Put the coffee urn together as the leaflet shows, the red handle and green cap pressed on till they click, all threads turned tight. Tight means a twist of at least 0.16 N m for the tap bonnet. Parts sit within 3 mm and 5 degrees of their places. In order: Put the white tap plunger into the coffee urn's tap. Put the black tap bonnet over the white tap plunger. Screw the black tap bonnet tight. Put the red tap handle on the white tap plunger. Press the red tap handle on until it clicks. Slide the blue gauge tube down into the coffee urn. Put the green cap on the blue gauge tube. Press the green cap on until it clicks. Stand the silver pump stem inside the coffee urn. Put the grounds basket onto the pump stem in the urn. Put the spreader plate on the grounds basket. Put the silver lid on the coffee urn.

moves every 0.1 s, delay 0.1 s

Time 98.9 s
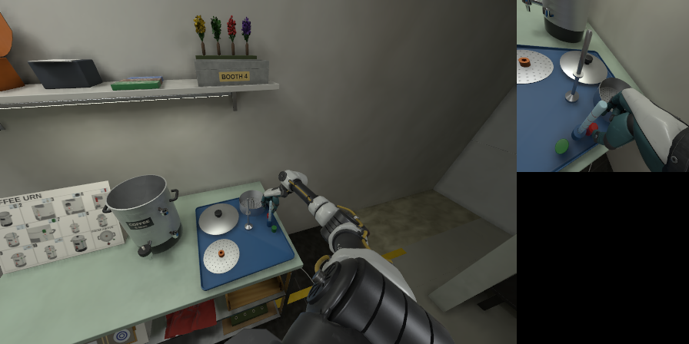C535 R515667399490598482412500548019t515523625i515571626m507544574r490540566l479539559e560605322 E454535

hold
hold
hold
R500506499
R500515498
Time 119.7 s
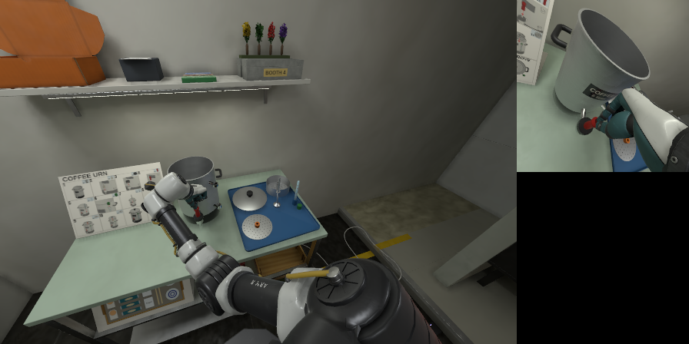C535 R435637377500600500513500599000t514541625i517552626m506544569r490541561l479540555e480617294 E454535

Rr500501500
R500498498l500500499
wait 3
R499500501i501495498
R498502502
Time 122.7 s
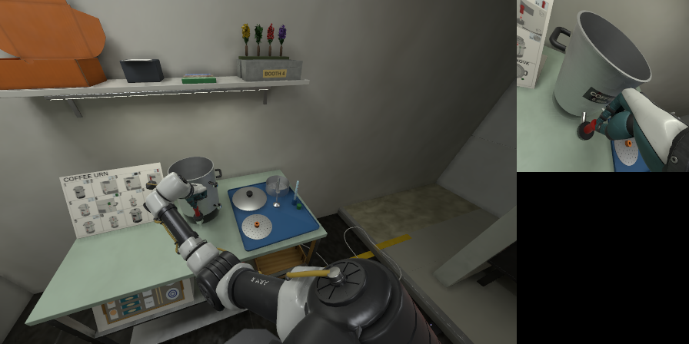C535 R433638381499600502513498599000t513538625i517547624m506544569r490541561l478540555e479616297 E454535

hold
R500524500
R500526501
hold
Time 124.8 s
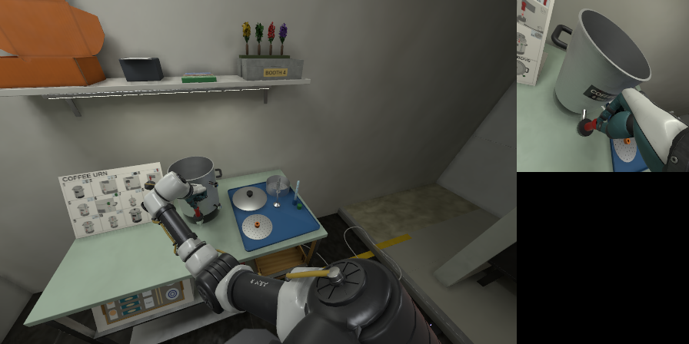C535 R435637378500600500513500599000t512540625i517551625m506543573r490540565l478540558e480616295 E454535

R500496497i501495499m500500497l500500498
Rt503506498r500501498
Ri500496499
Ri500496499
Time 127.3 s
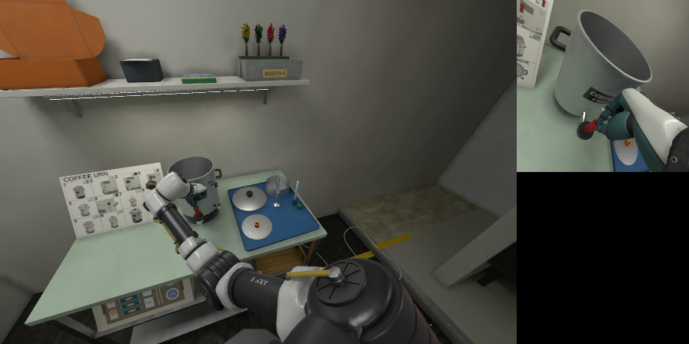C535 R434638381499600501513499599000t512539625i517548624m506543568r490541561l479540555e479615297 E454535

R500517500
R500517500i501495499
hold
hold
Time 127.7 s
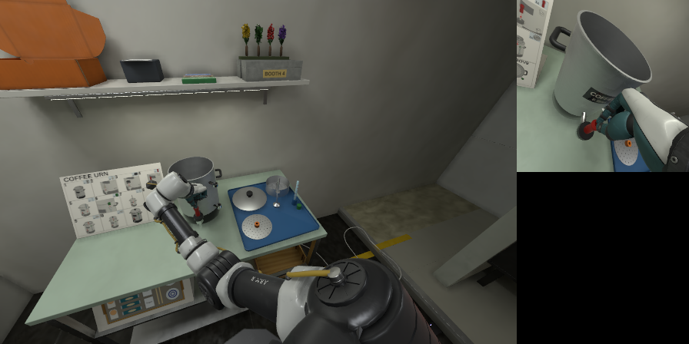C535 R433638381499600501513499599000t512539625i517548624m506543568r490541561l479540555e479615298 E454535

R500517500
hold
R500519500
R500521501
R500522501
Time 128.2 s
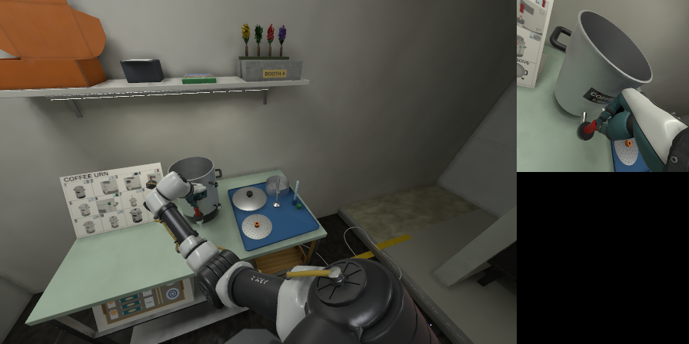C535 R433638381499600501513499599000t511539625i518548625m506543568r490541561l479540555e479615298 E454535

hold
hold
R500524502
R500526502
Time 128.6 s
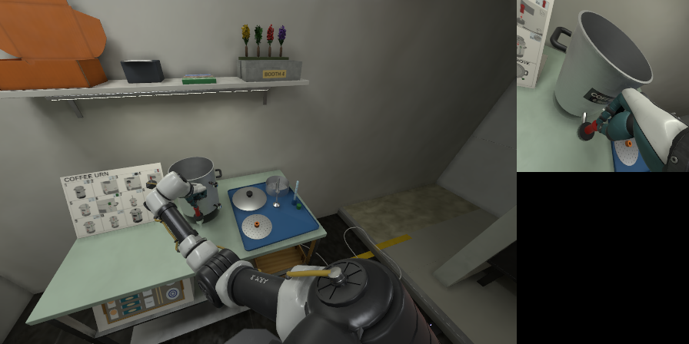C535 R433638382499600501513499599000t510539624i518548625m506543568r490541561l479540555e479615299 E454535

R501526502
hold
hold
R502523501
R503520499
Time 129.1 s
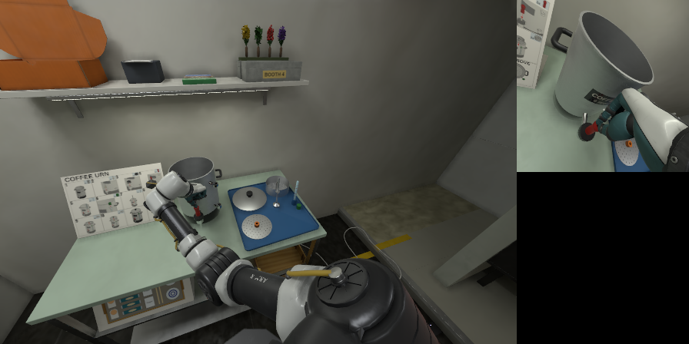C535 R432638383499600501513499599000t508539624i518546624m506543568r490541561l479540555e478614300 E454535

R503517498
R503514497
R503511497t507508499
R503508496
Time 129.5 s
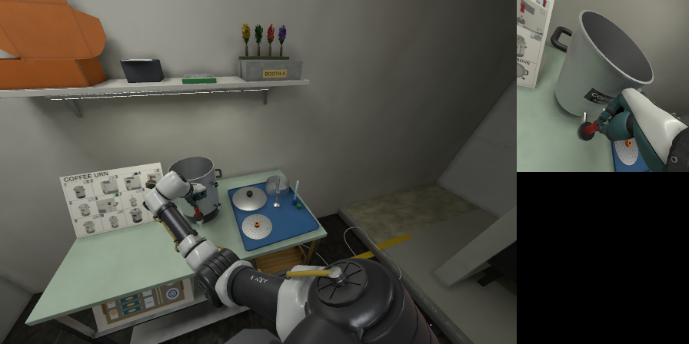C535 R433638381499600500513500599000t508539624i518546624m506543568r490541561l479540555e479614299 E454535

R503505495
R502503495
R502500495
R501497495t506503500i499504501m500500502r500500501l500500501
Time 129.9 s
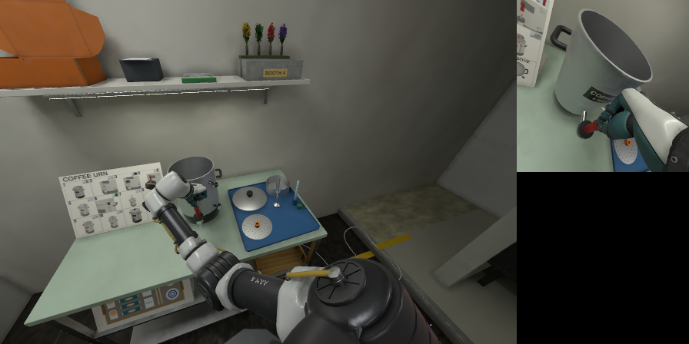C535 R434638379500600500513500599000t509540625i518547624m506543568r490541561l479540555e480615296 E454535

R501494495m500500504r500499503l500500503
R501492495m500500504r500499504
R501493496m500500503l501499503
Rm500500502r500500502
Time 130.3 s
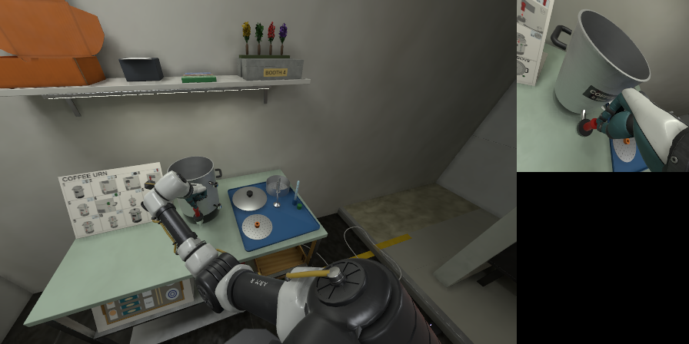C535 R435637378500600500513500599000t510540625i517548625m506543572r490540564l478540558e480616295 E454535

hold
hold
Rm500500501
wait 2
Rt504503499
Ri500503501
Rt504502499
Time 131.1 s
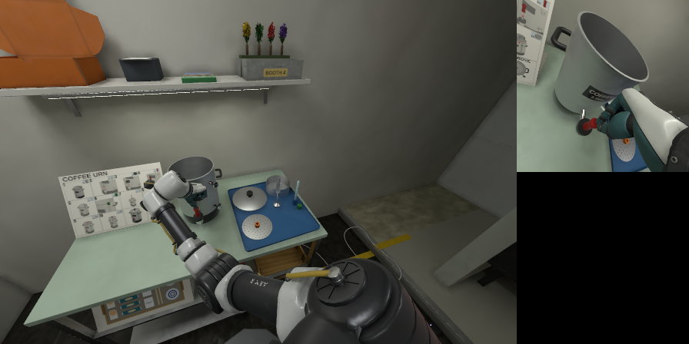C535 R435636377500600500513500599000t510540625i517548625m506543574r490540566l479539559e479616295 E454535

hold
Rt504505499i500499499
Rt504506499i501497499m500500498r500500499l500501499
Rt503504500i500500499m500500497r500501498l500501498
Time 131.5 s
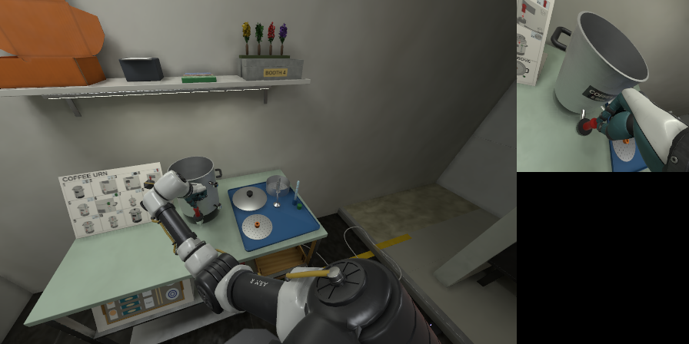C535 R435636377500600500513500599000t511540624i518550625m506543574r490540566l479539559e479616295 E454535

Rt503502500i499503501m500500499r500500499l500500499
Ri499503501l500500501
Rt503502499m500500502r500500501
Rt503505498i501497499m500501500l501500500
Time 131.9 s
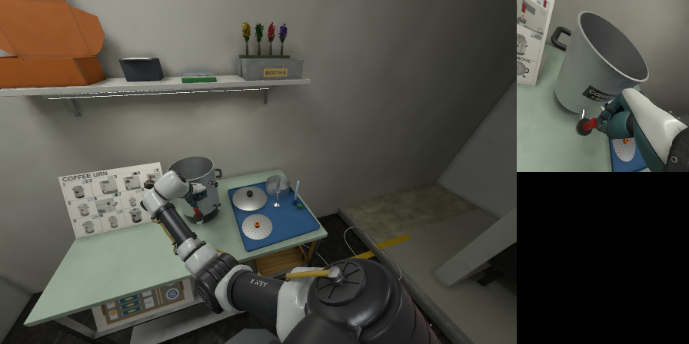C535 R435636377500600500513500599000t512541625i517552626m506543573r490540565l479539559e479616295 E454535

Rt503505498i501496498m500500498r500500499l500500499
Ri501496498m500500497r500500497l500500498
Rt502503499i500498499r500500498
Rt502494500i499506501m500500501r499500500l501500500
Rt502484500i499517501m500500503r500500502l500500502
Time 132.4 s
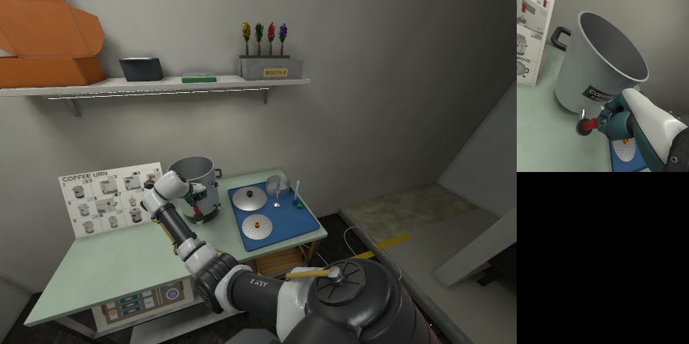C535 R435636377500600500513500599000t512541624i518552625m506543571r490540563l479539557e479616295 E454535

Rt501481500i498519500m500500503r500500502
Rt500486500m500500502r500500502
Rt500494500
Ri499502500
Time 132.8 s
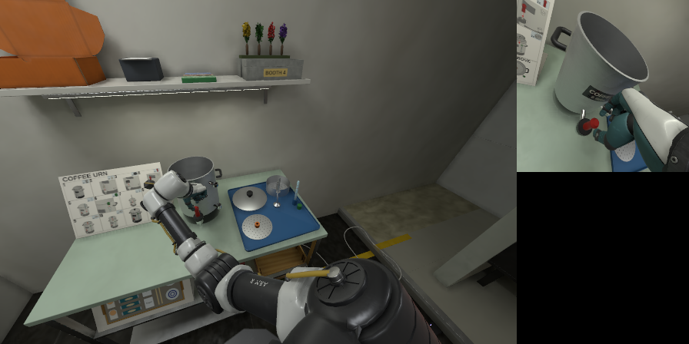C535 R435636377500600500513500599018t514524624i516570626m506543574r490540565l478539559e479616295 E454535

hold
R500501499
R499507500t501500500
R499513500
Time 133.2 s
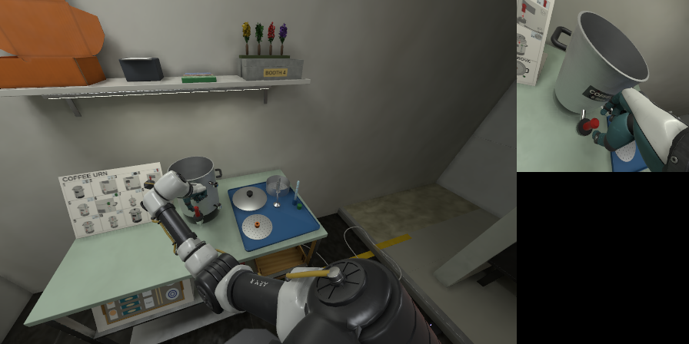C535 R435637377500600500513500599021t514522624i515572626m506543574r490540566l478539559e479616295 E454535

R499515499
R500514499
R500513499
R500510499
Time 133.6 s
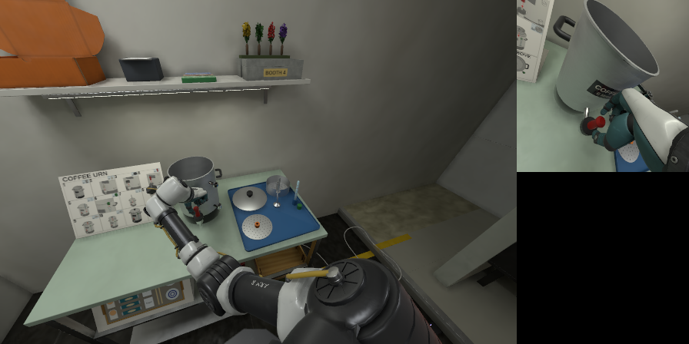C535 R434643378500600500513500599021t515522624i515572626m506543574r490540566l478539559e481617294 E454535

hold
hold
Rt500501501
Rt500504501i500495500
Rt500504500
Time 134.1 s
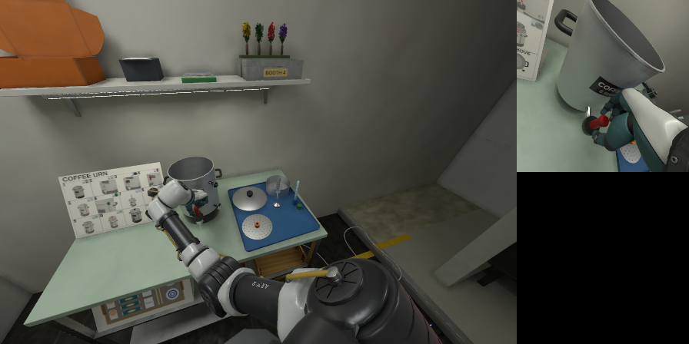C535 R434645378500600500513500599020t515522624i515572626m506543574r490540566l478539559e481618294 E454535

Rt500506500i500495500
Rt500505500i500495500
Rt500505500i500495500
Rt500505500i500495500
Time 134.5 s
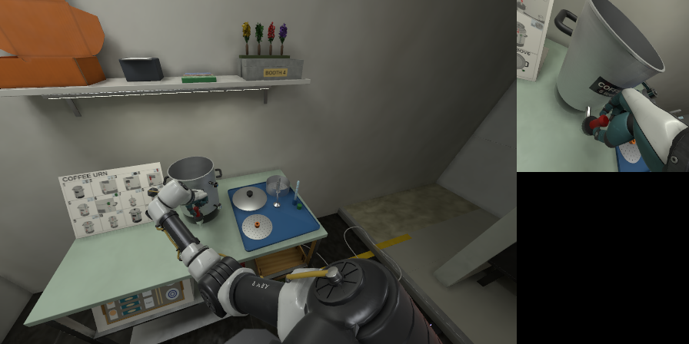C535 R434645378500600500513500599011t515528625i515566626m506543574r490540566l478539559e481618294 E454535

Rt500505500i500495500
Rt500503500i501494500
Rt500504498i501495498
Rt500508497i501491497m500500497r500500498l501500498
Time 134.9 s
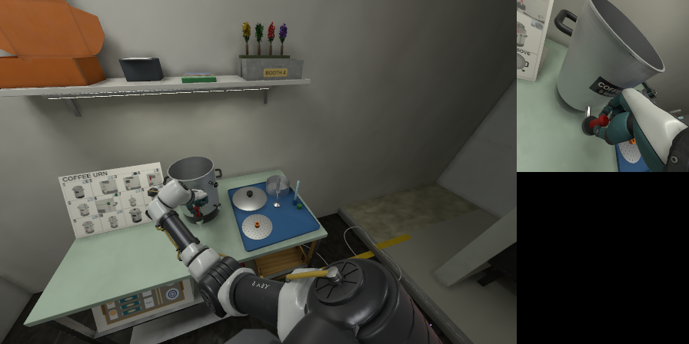C535 R434645378500600500513500599006t515532625i515562626m506543574r490540566l478539559e481618294 E454535

Rt501511496i501490496r500500497
Rm500500497r500500497l501500497
Rt501511497m500500497r500500497
Rm500500497r500500497l501500498
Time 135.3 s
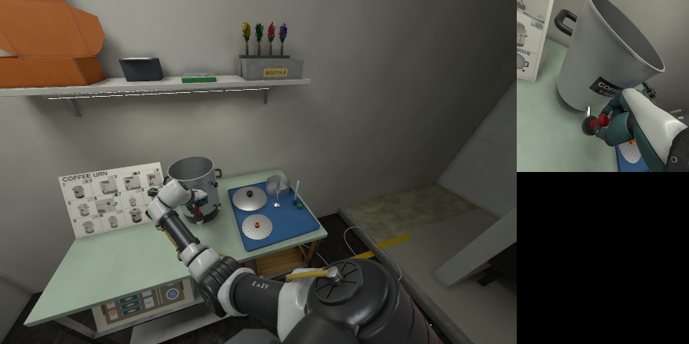C535 R434645378500600500513500599005t515532624i516560625m506544571r490540563l479539557e481618294 E454535

Rm500500497r500500497l500500498
hold
Rm500500497r500501497l500500498
hold
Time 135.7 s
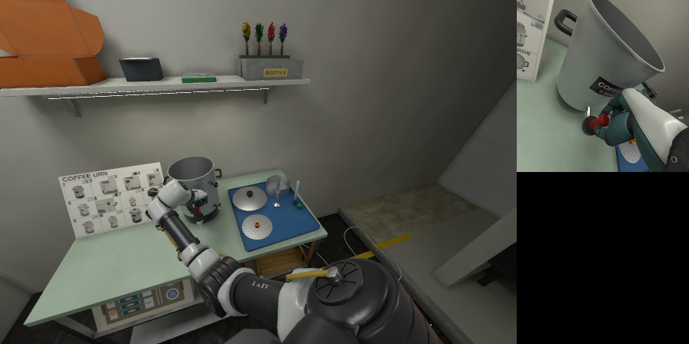C535 R434645378500600500513500599005t515533624i515561625m506544568r490540560l479540554e481618294 E454535

Rm500500497r500501498l500501498
R500497498
Rm500501498r500501499
hold
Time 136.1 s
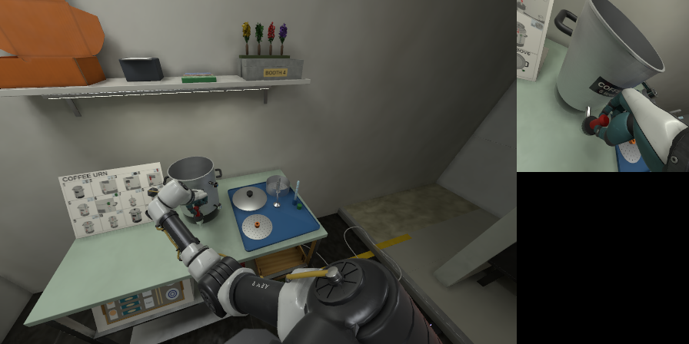C535 R434645378500600500513500599005t515533624i515561625m507544565r490541557l478540552e481618294 E454535

R500498499m500501499r499501499l500501499
hold
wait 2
R500497499
hold
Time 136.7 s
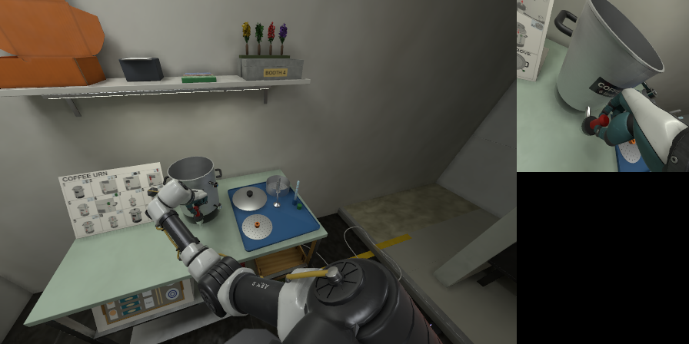C535 R434645378500600500513500599005t515533624i515561625m507545563r490542556l478542551e481618294 E454535

hold
hold
R501497498
hold
R500497498
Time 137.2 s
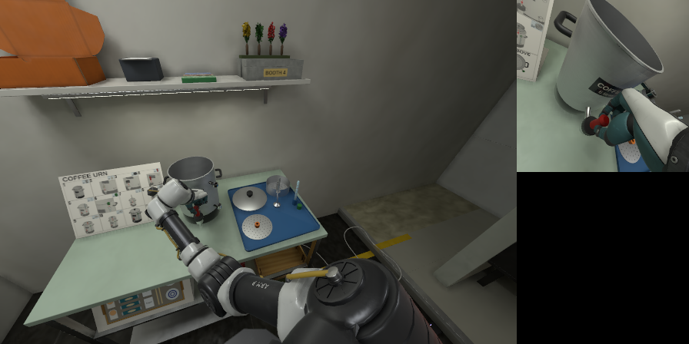C535 R434644378500600500513500599005t515533624i515561625m507545563r490542556l478542551e481618294 E454535

hold
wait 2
R500497499
hold
hold
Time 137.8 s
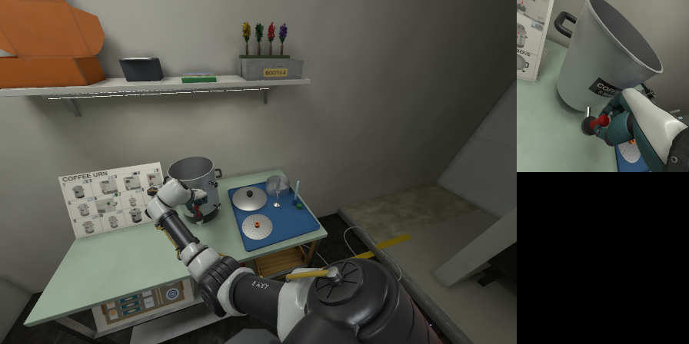C535 R434644378500600500513500599005t515533624i515561625m507545563r490542556l478542551e481618294 E454535

hold
R500497498
R500496498
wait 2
R500498499
R500500499
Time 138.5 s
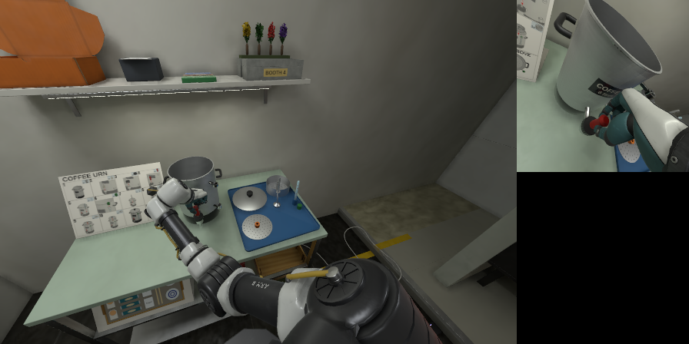C535 R434644378500600500513500599005t515532624i515561625m507545563r490542556l478542551e481617294 E454535

R500501499
R501502498t501508498i501492498r500501500
Rt500502499i500497499
R500500499t500499500i500501500r500499500
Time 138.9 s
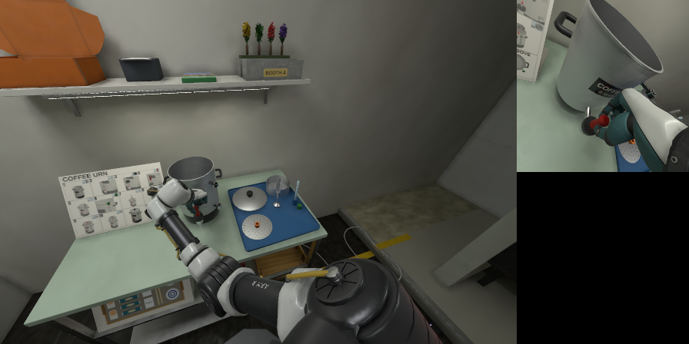C535 R434644378500600500513500599005t515533624i515561625m507545563r490542556l478542551e481618294 E454535

Rt500497500i500503500r500499500
Rt500495500i500505500
Rt500491500i499509500m500498503r500500503l501499504
Rt500494500m500499503r500499504l500499503
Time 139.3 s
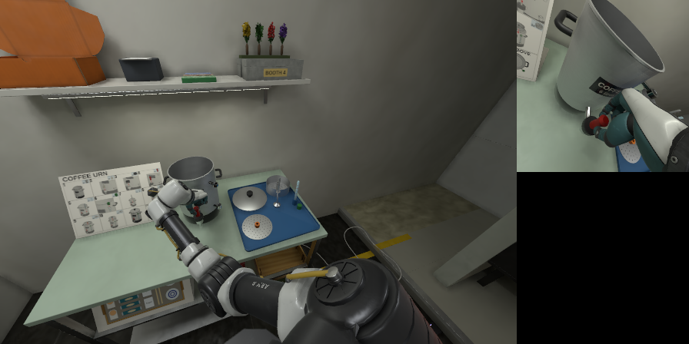C535 R434645378500600500513500599011t515529624i515564626m507545563r490542556l478542551e481618294 E454535

Ri500504500m500499507r500499507l501498506
Rm500499507l500500503
Rm500500506r500500504l500500503
Rm500500502r500500502l500500502
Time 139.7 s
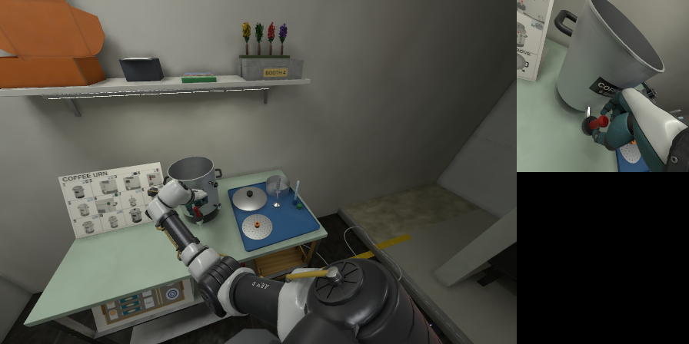C535 R434645378500600500513500599019t515523624i515571626m507543570r490540563l478540557e481618294 E454535

Rm500501502r500500502l501499502
hold
hold
R500486498
R501474498t500504500i500496500
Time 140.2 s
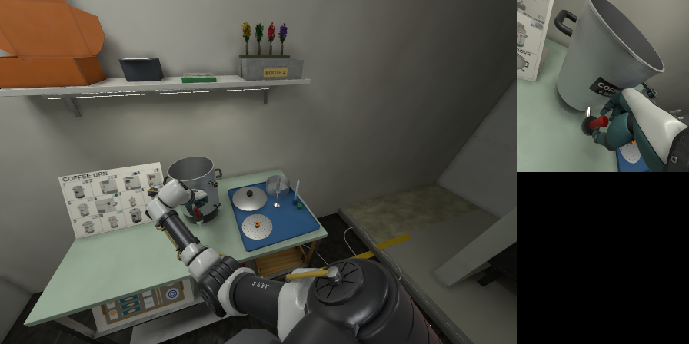C535 R434645378500600500513500599019t515523624i515571626m507544574r490540566l479539559e481618294 E454535

R504467498i500495499
R511471498i500496500
R526478498t500503499i500496499
R542484498t500499500i500501500
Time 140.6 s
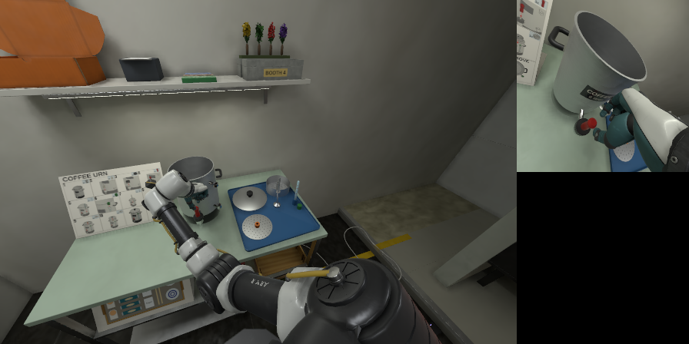C535 R436635378500600500513500599014t515527624i515567625m507544574r490540566l479539559e480616295 E454535

R555490500500501500500t500499500i500501500
R560492502t500499501
R562494506500501500500
R562496509500502499500
